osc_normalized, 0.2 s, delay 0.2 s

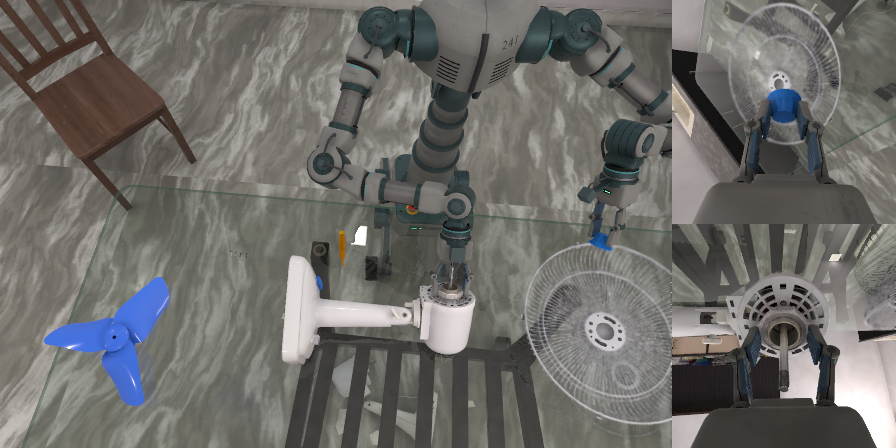R 588 -44 150, 68 1 -74, 1 100 2, 58. L 497 270 279, 57 6 -82, -71 -46 -53, 33. Base. Camera 938 -278 1204, -44 -4 -90, -4 100 -2

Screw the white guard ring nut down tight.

[0.000, 0.002, 0.003, 0.396, 0.008, -0.458, -0.01, 0.000, 0.000, 0.000, 0.000, 0.000, 0.000, 0.52, 0.000, 0.000, 0.000]
